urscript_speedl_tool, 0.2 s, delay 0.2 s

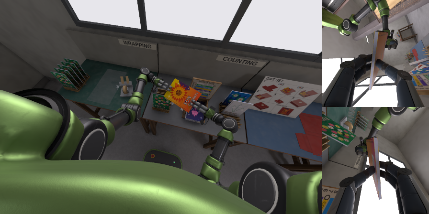R 200 584 338, -83 -16 53, -17 -83 -53, 0, tips 0 -7 144, 12 11 146, -12 10 146. L 62 588 451, 66 -28 -70, 54 82 18, 0, tips 0 7 143, 12 -9 146, -12 -10 147. Base. Camera 1693, 0 88 47, 100 0 0

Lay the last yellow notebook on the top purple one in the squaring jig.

speedl(in_tool([0.000, 0.000, 0.000, 0.00, 0.00, 0.00]), a=5) # right
rq_move(255) # right
set_thumb([0.000, 0.000, 0.000]) # right
set_index([0.000, 0.000, 0.000]) # right
set_middle([0.000, 0.000, 0.000]) # right
speedl(in_tool([0.000, 0.000, 0.000, 0.00, 0.00, 0.00]), a=5) # left
rq_move(245) # left
set_thumb([0.000, 0.048, 0.016]) # left
set_index([0.000, -0.055, 0.019]) # left
set_middle([0.000, -0.057, 0.019]) # left
set_base([0.000, 0.000, 0.00])
